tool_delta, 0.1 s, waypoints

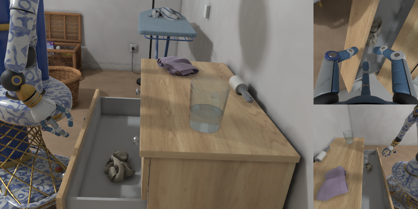R -297 575 1007, 56 80 20, 83 -53 -18, 43, tips 0 -29 146, 25 15 146, -25 15 146. Camera 781, 3 41 91, 100 -7 0

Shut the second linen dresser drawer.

R475452541500501486502t500499501i501501501m499501501
